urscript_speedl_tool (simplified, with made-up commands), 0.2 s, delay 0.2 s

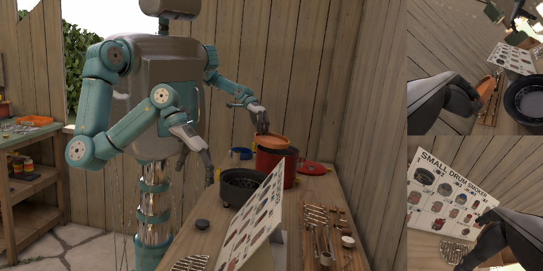R -6 346 829, 0 100 0, 76 0 -65, 96, tips 15 -12 123, 21 106 124, 4 106 125. L 258 340 1301, 19 90 -39, -38 43 82, 0, tips 15 -42 122, 21 -54 125, 4 -52 125. Base. Camera 1401, 2 27 96, 100 -6 0

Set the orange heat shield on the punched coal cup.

right: speedl(in_tool([0.000, 0.000, 0.000, 0.00, 0.00, 0.00]), a=5)
right: rq_move(0)
right: set_thumb([0.000, 0.000, 0.000])
right: set_index([0.000, 0.000, 0.000])
right: set_middle([0.000, 0.000, 0.000])
left: speedl(in_tool([0.101, -0.011, 0.125, -0.01, 0.34, 0.65]), a=5)
left: rq_move(255)
left: set_thumb([0.000, 0.000, 0.000])
left: set_index([0.000, 0.000, 0.000])
left: set_middle([0.002, 0.005, -0.005])
set_base([0.000, 0.000, 0.00])
